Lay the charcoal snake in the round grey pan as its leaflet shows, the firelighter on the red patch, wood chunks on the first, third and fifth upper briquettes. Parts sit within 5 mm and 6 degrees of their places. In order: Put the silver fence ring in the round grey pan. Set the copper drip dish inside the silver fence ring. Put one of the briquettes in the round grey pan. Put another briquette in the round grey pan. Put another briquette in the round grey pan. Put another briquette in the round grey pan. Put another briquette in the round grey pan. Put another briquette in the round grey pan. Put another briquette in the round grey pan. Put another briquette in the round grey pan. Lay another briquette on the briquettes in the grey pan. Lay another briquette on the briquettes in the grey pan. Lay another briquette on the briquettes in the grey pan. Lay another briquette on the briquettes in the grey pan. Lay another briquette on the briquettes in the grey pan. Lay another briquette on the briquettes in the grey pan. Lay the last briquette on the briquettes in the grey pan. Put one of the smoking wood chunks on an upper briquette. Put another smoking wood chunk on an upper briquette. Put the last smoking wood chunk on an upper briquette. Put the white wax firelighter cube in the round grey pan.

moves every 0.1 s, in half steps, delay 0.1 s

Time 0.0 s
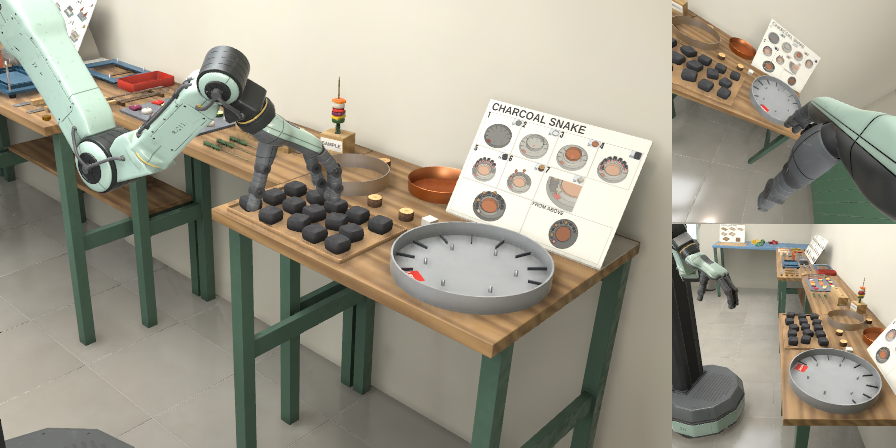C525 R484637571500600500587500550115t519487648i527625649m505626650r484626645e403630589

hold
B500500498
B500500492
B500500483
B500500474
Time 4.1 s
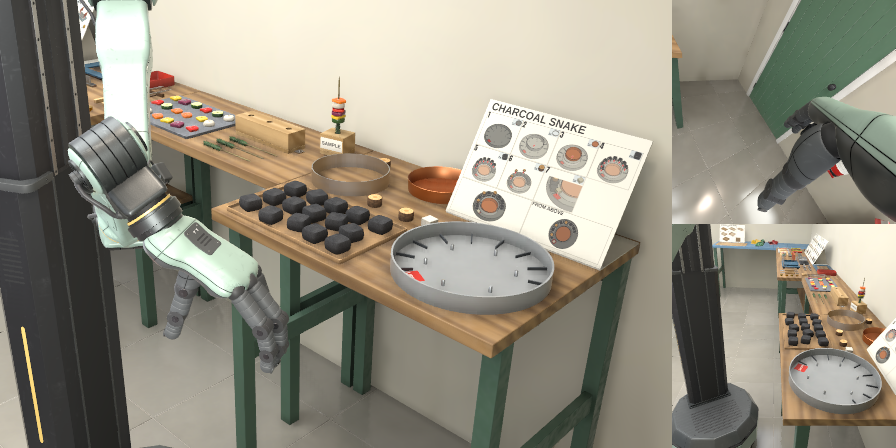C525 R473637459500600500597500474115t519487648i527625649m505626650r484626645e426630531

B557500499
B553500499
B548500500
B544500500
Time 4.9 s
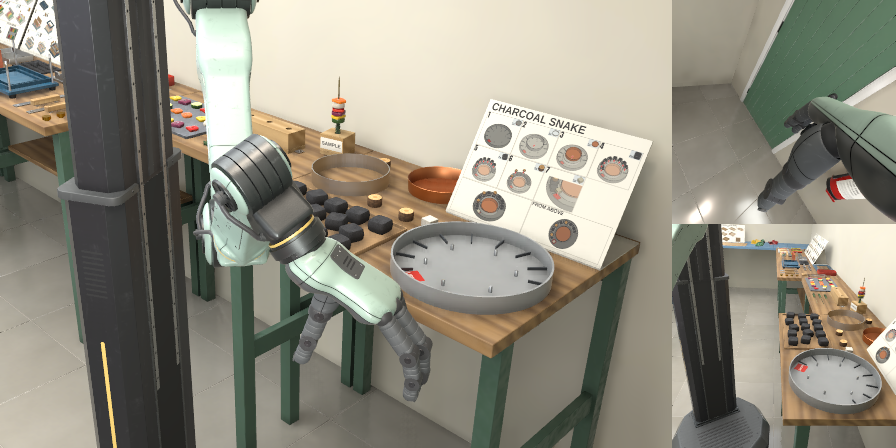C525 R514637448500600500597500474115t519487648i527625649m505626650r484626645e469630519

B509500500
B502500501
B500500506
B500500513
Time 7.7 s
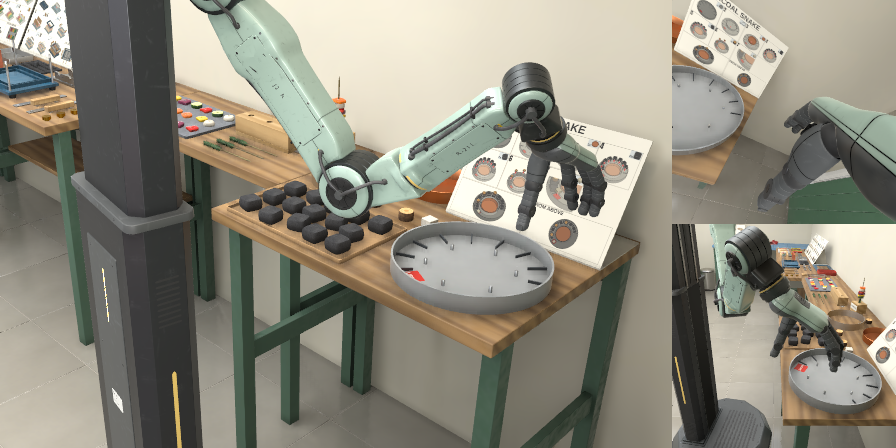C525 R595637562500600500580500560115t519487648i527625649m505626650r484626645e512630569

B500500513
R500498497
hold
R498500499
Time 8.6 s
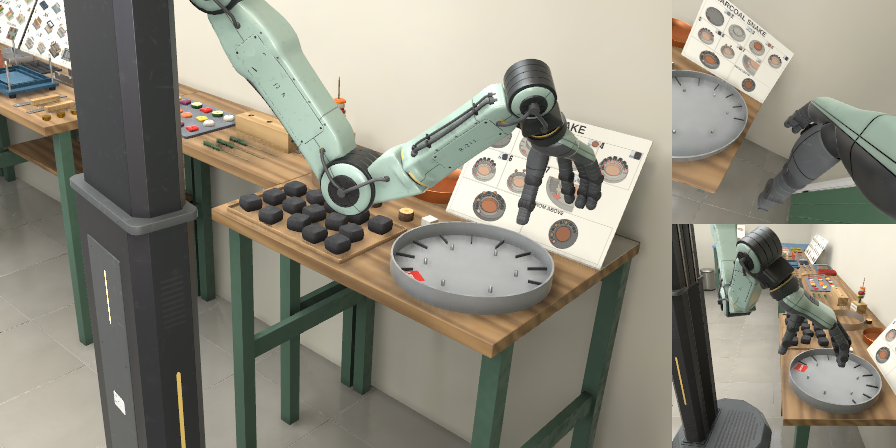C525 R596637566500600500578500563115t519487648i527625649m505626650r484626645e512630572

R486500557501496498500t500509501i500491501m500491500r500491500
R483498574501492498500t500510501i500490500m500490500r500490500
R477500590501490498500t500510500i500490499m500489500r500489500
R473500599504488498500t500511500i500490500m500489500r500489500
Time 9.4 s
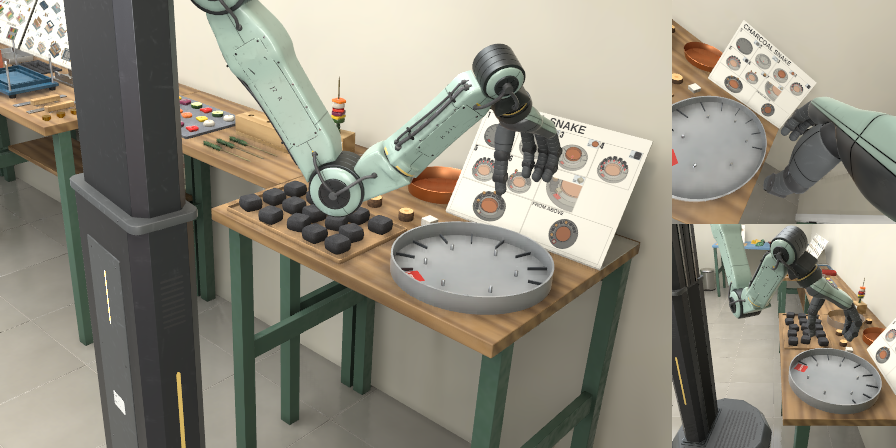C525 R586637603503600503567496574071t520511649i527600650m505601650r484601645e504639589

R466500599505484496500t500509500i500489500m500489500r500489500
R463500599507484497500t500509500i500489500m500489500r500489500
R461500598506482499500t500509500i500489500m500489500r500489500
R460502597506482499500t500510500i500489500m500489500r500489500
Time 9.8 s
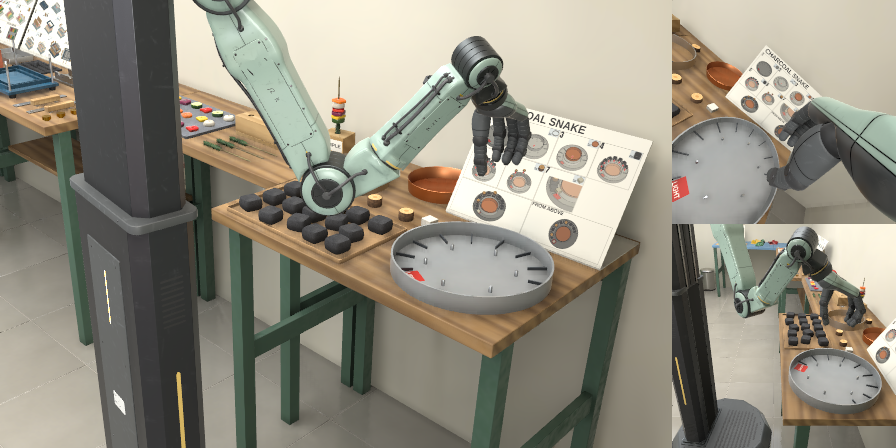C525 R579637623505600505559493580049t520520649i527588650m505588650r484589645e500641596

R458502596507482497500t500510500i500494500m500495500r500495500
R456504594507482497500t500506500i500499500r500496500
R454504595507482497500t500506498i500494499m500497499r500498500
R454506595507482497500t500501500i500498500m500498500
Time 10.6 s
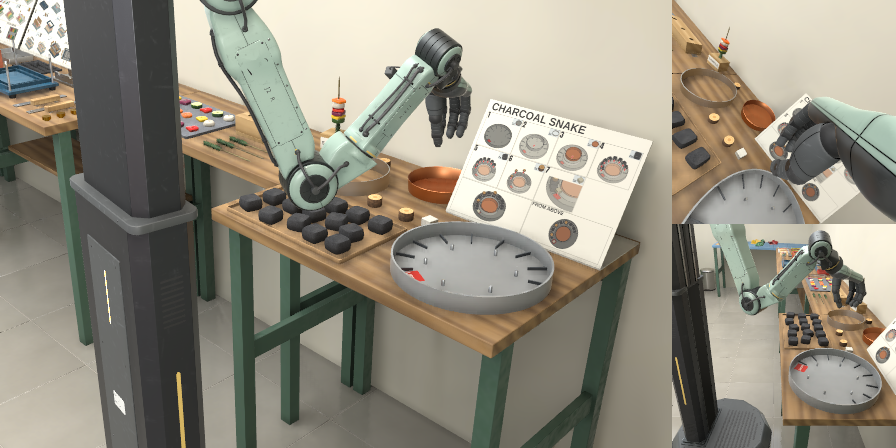C525 R557639668505599514533485593020t520537648i527574649m505577650r484578645e488645610

R446514589506482499500
R447518587507484500500
R445522586507484500500
R443524585506484499500
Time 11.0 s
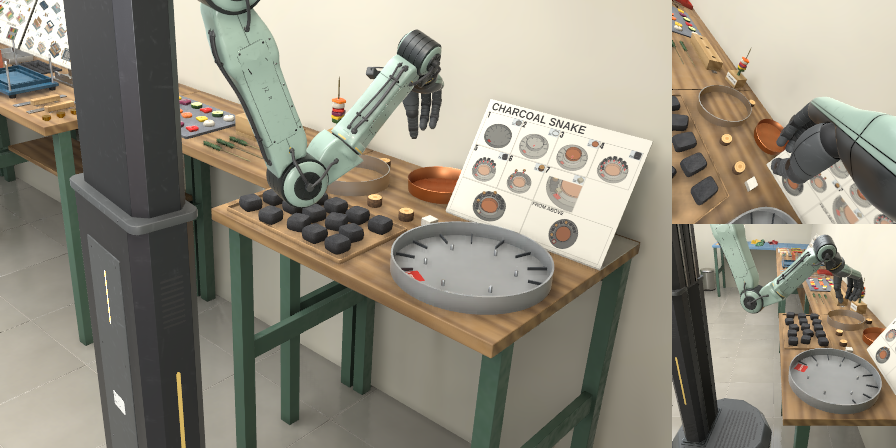C525 R545643688504598518520481596022t520535649i527577650m505577650r484578645e483646615

R445528583506484499500
R443532582507486500500
R443538579507486500500
R442542577506488499500
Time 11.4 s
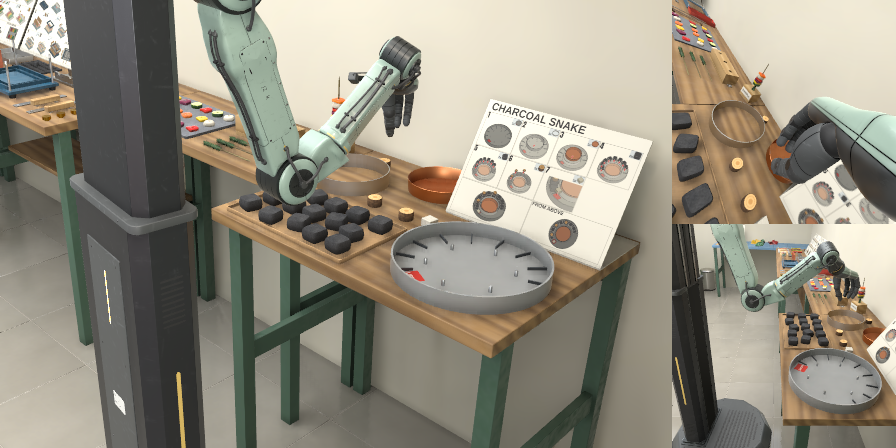C525 R532649707502598522509478597022t520535649i527577650m505577650r484578645e478647618

R443548572506490499500
R446556567506490499500
R451564561504490501500
R457570553504492501500
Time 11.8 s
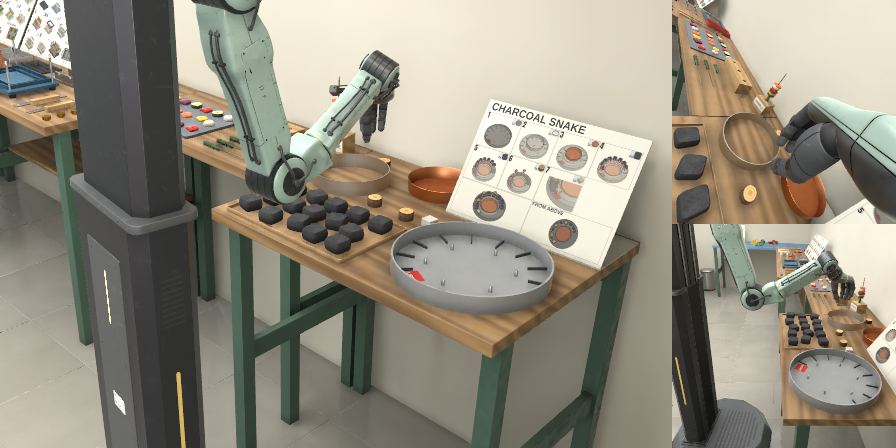C525 R521659721501597524501476597022t520535649i527577650m505577650r484578645e474647620

R465578541
R472584532503498500500
R483578520503498500500
R493566510
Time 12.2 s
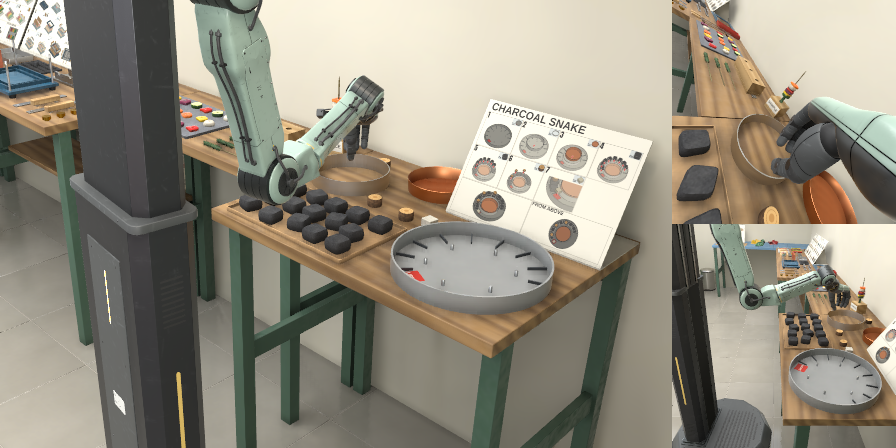C525 R512678732499597525497475597022t520535649i527577650m505577650r484578645e470648619

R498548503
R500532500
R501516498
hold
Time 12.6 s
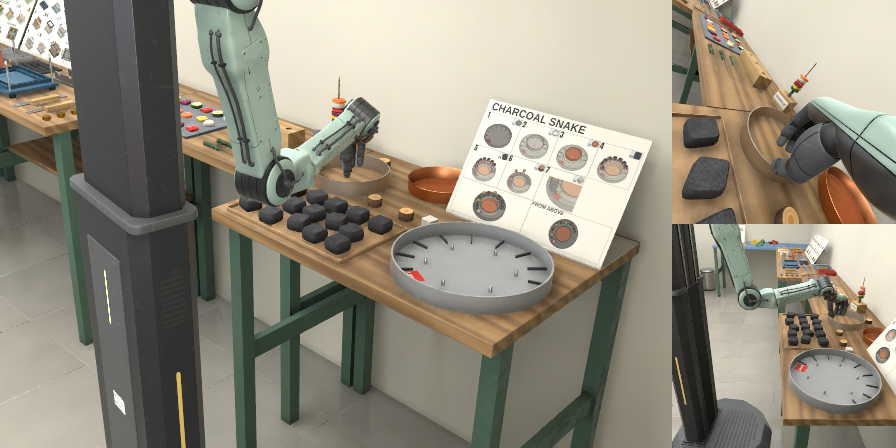C525 R511687733499597526497474597022t520535649i527577650m505577650r484578645e469649618

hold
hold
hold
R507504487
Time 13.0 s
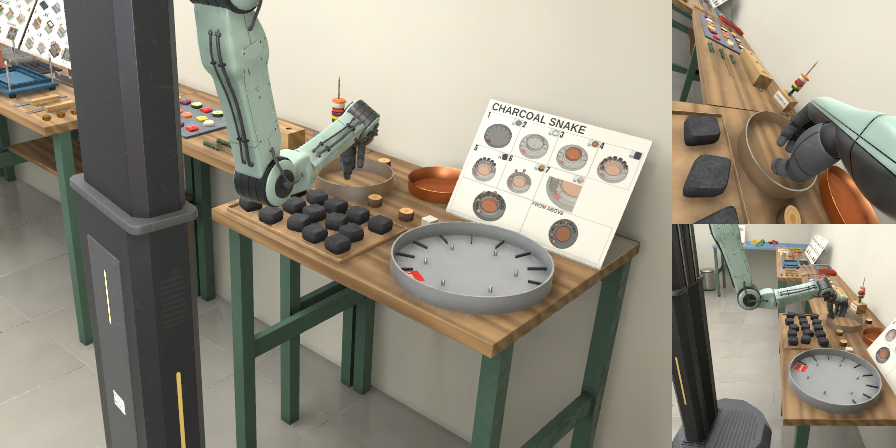C525 R511687733499597526497474597022t520535649i527577650m505577650r484578645e469649618

R512510477
R510524480
R505536489
R501542496
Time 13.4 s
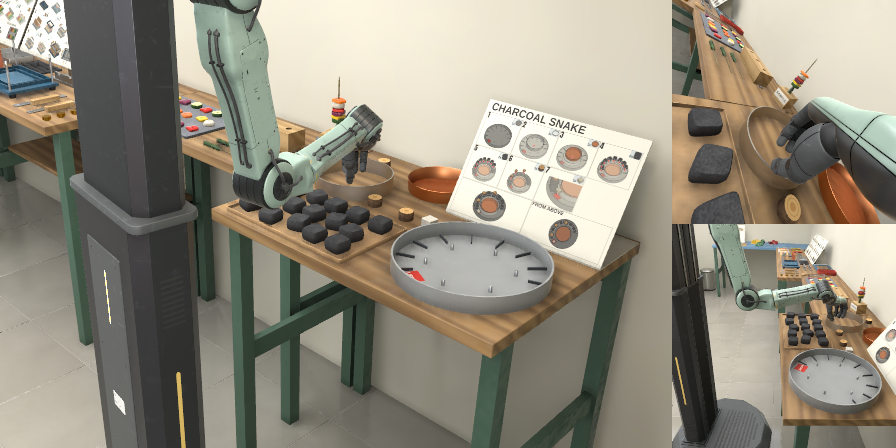C525 R513690729499597526497474596022t520535649i527577650m505577650r484578645e469649616

R500542500
R499536502t500501500
R499520502
R500508500t500502500
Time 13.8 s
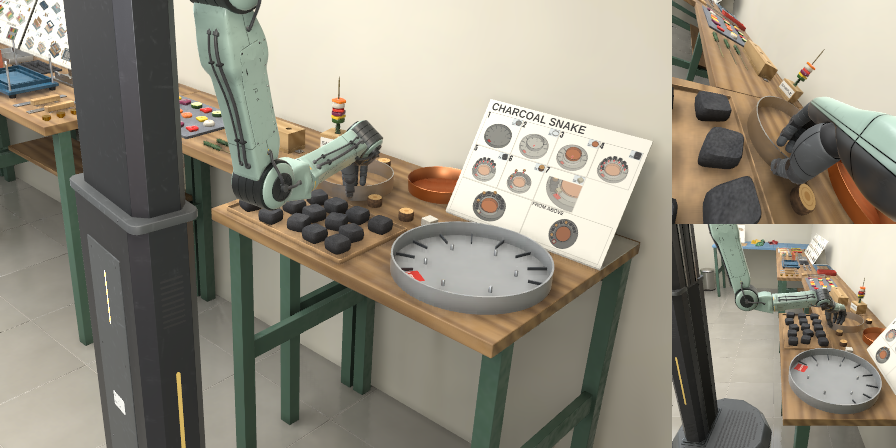C525 R513699729499597526497474597023t520534649i527577650m505577650r484578645e468649616

R500504500
hold
Rt500502499
Ri500498500m500498500r500498500
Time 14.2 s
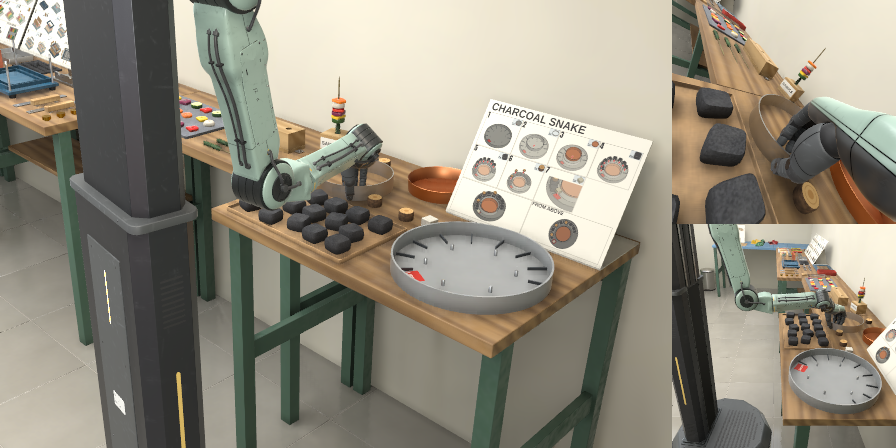C525 R513700729499597526497474597023t520535649i527577650m505577650r484578645e468649616

Rt500502500i500495500m500495500r500495500
Rt500501500i500495500r500495500
Ri500495500m500495500r500495500
Ri500495500m500495500r500495500
Rt500501500i500495500m500495500r500495500
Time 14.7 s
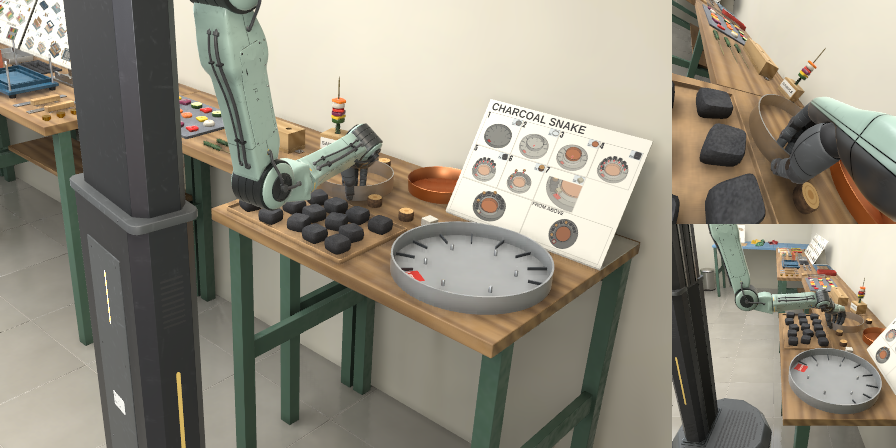C525 R513700729499597526497474597018t520534649i527571650m505571650r484572646e468649616

Ri500494500m500495500r500495500
Ri500494500m500495500r500495500
Rt500503500i500496500m500498500r500495500
Rt501510498i500497498m500500499r500495500
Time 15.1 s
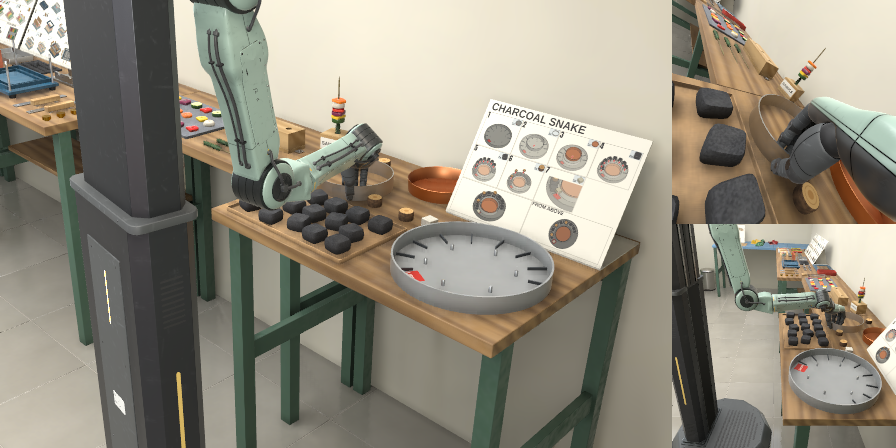C525 R513700729499597526497474597012t519534649i527565650m505565650r484566646e468649616

Rt501519495i500493496m500498498
Rt503528490i499489494m500495496
Rt502525490i499490495m500495497
Ri499486494m500495498r501494497
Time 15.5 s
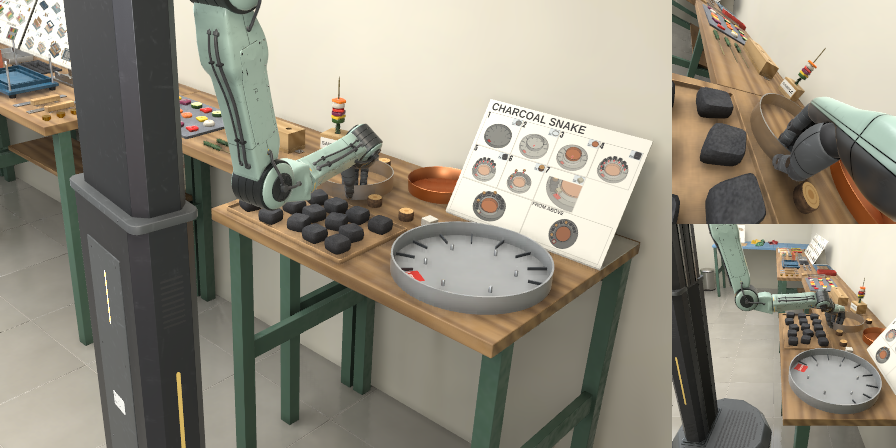C525 R513700729499597526497474597000t520544647i527562648m505561647r484562646e468649616

R500498500503498500500t502520493
R500496497512498501500t502520493i500484494
R501492496522500501500t502521492
R502488494529500501500
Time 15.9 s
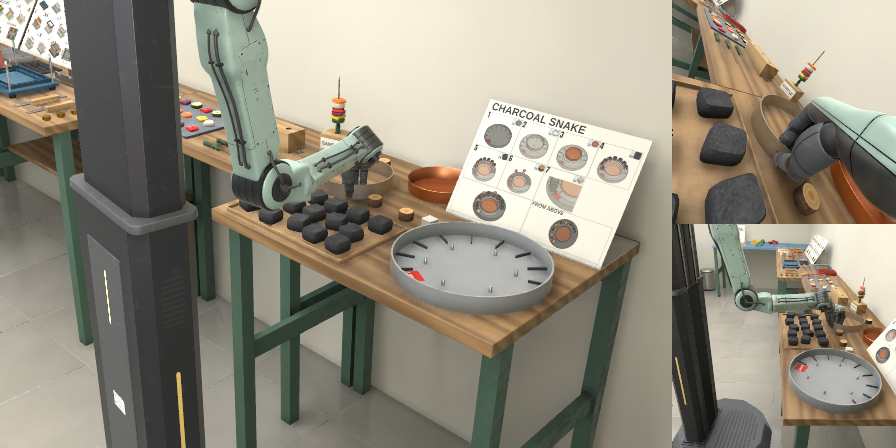C525 R513700729498595531496469595000t521544647i528561649m505560647r484561646e467650613

R501484491532500501500
R500478493527502500500
R502470494522502501500
R503462492
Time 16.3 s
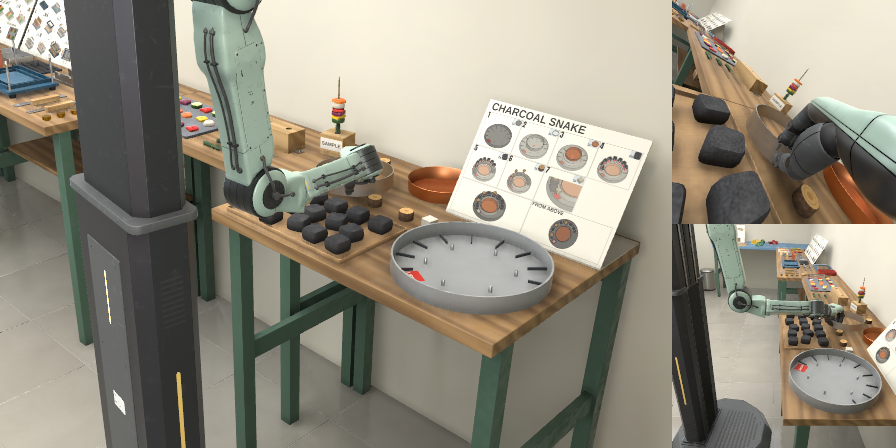C525 R513697728498588548497452588000t521543647i528562650m505560647r484562646e465651609

R507452487
R511454471503502500500
R518460454
R526468437504504501500
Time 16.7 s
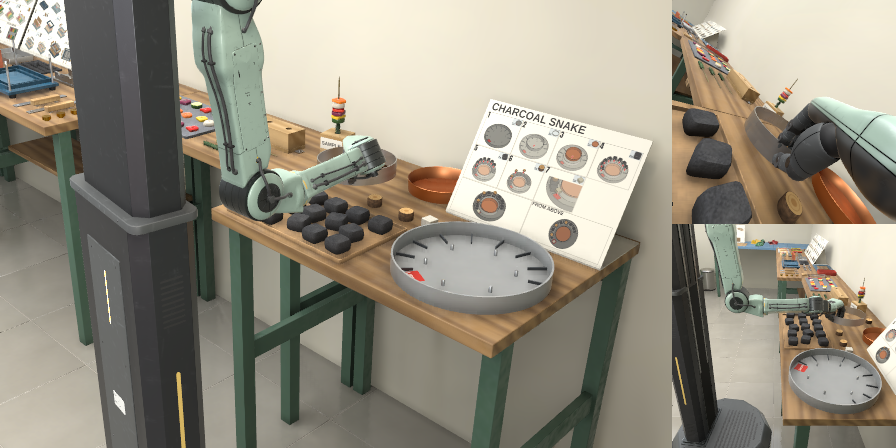C525 R515688725498586551498449586000t521543647i529563650m505560647r484562646e463651606

R533478423504506501500t500523492i498482492m501497499
R539486412503508500500
R540492403503510500500
R543496400503510500500
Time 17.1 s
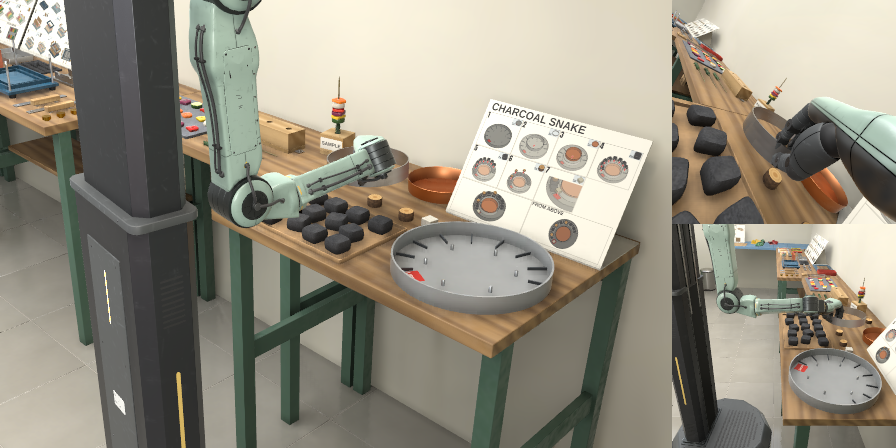C525 R522683708500585552502448585000t523541648i533561649m506560648r484563646e458652600

R543500400503510500500
R543500400501510498500
R544500401501510498500
R544498401503512500500
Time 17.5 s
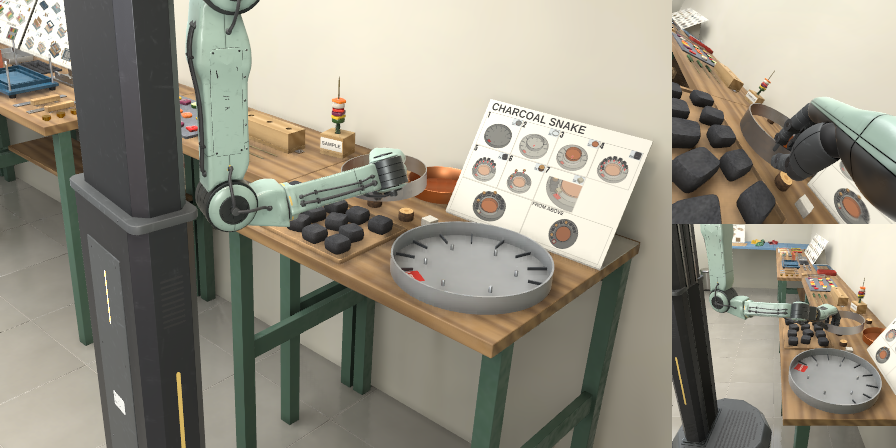C525 R532683686505585552508448585000t522541648i533559649m506560648r484564647e452652597

R543498400502512501500
R543500400500512500500
R544500401501512498500i493484492r501491496
R543498400501512498500
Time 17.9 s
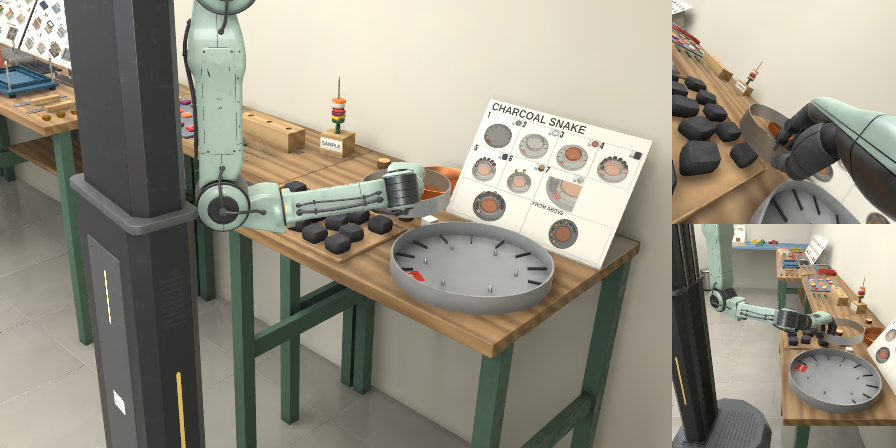C525 R541683664509585552515448584000t522540648i533560649m506560648r484564647e451651598

R543498400500510500500
R544500401502510501500t498526490i491484491
R544500401503510500500
R543500400501510498500
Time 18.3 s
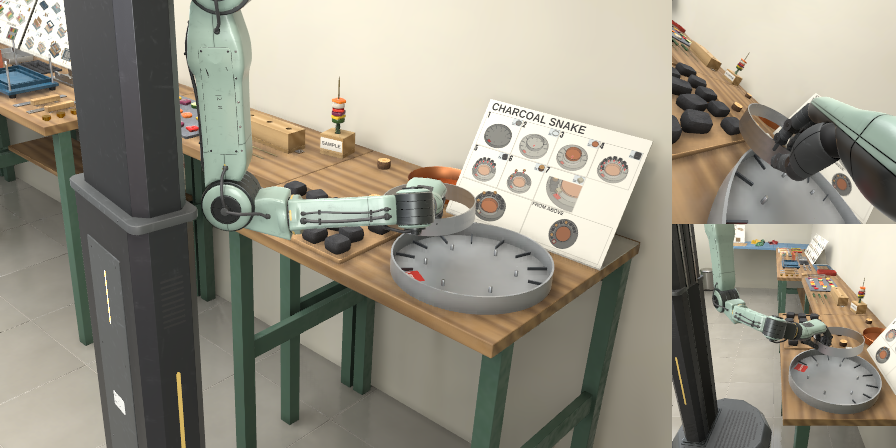C525 R551683642514585551522447582000t522540648i533559649m506560648r484564647e456652598

R543500403500508500500
R539502412500508500500r502491495
R533508423501506498500
R526516437501504498500
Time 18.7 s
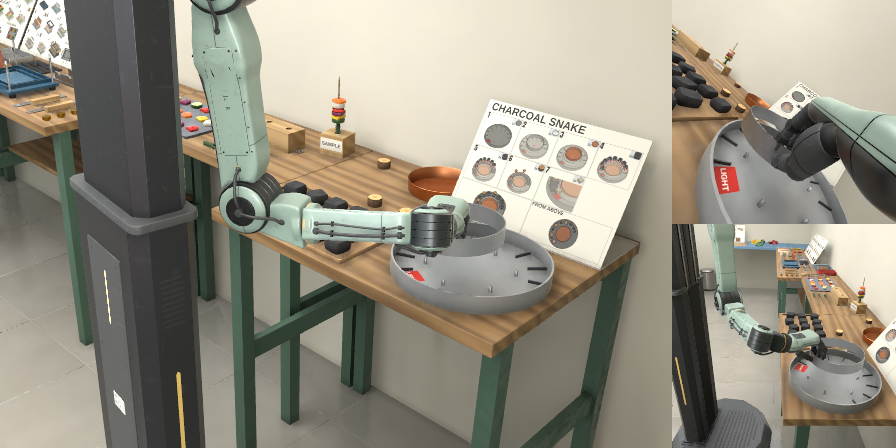C525 R560683621517585550528448580000t522541648i531561649m506560648r484563647e466651594

R518520454i495481491r501493496
R513520472501502498500
R507516487
R501508496t501524491i501484492r500495497
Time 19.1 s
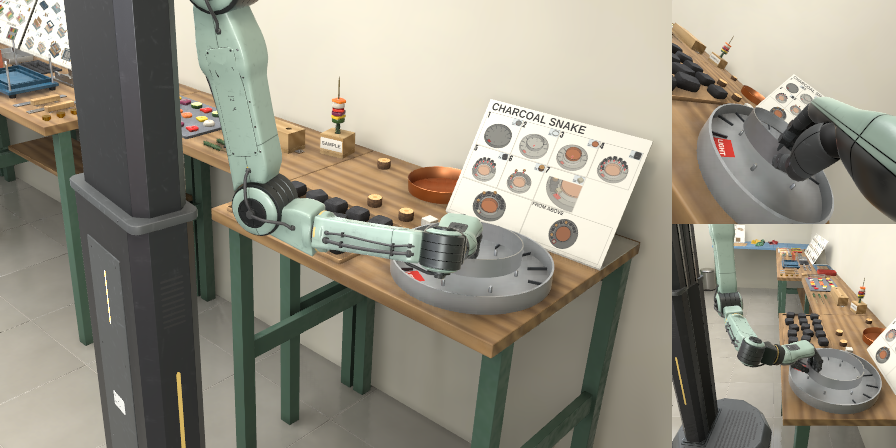C525 R565689610518585549530448580001t520541648i525562649m506560648r485561645e472650591

hold
hold
Rt499523491i498482491
R500496500504500498500
